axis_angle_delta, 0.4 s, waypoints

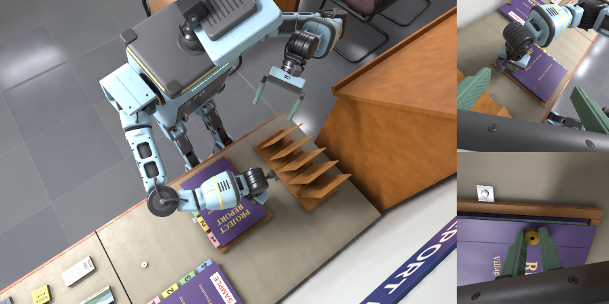R 484 -116 50, -1 -1 -100, 99 14 -1, 18. L 383 55 401, 20 -74 -65, -94 -34 8, 110. Base. Camera 672 -401 1195, -32 28 -90, 69 72 -2

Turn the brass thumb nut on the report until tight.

right position: 0.1 0.2 0.0; rotation: 0.00 -0.01 -1.00 53.9; gripper: 1.5
left position: 0.0 0.0 0.0
base: 0.0 0.0 0.0
